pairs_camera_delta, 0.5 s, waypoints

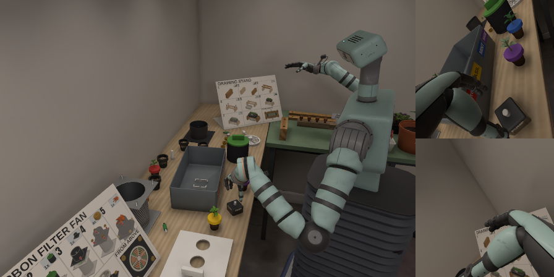R 463 -384 1661, -92 30 -24, -37 -48 80, 81, tips 13 -10 103, 18 89 104, 3 90 105. L 105 211 1172, 4 88 48, 46 41 -79, 68, tips 13 1 105, 20 -80 106, 5 -80 105. Base. Camera 829, -1 -88 -47

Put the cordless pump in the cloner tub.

R: position x=+0 y=+0 z=+0 | L: position x=+3 y=+55 z=+32 grip=+1 index index_x=+0 index_y=+0 index_z=+0 middle middle_x=+0 middle_y=+0 middle_z=+0
